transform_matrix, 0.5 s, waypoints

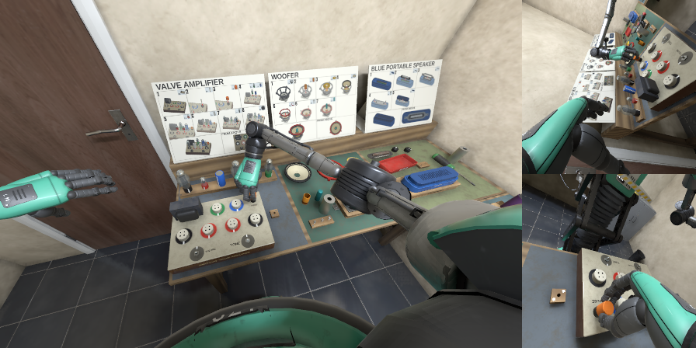R 456 -87 97, 0 -1 -100, -84 54 0, 17, tips 15 31 124, 24 62 126, 6 64 125, -10 40 63, -21 39 57. L 432 333 240, 52 -7 -85, -28 93 -25, 96, tips 15 12 123, 21 -106 124, 4 -106 125, -13 -107 122, -28 -104 102. Base. Head -14 46. Camera 89 -19 604, 66 -17 -73, -25 -97 1
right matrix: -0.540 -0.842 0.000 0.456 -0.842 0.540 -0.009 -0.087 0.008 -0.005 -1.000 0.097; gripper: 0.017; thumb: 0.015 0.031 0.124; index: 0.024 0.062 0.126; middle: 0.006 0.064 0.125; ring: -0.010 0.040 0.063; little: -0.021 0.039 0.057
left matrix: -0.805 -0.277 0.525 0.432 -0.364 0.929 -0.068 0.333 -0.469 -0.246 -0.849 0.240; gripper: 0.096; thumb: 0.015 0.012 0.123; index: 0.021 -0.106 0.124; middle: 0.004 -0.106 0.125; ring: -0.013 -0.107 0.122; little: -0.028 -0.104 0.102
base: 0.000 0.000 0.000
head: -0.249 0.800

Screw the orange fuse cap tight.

right matrix: -1.000 -0.014 0.004 0.455 -0.014 1.000 -0.005 -0.088 -0.004 -0.006 -1.000 0.096; gripper: 0.003; thumb: 0.016 0.041 0.122; index: 0.023 0.055 0.124; middle: 0.006 0.058 0.123; ring: -0.010 0.041 0.058; little: -0.021 0.039 0.055
left matrix: -0.805 -0.277 0.524 0.432 -0.363 0.929 -0.067 0.333 -0.469 -0.245 -0.849 0.240
head: -0.250 0.798
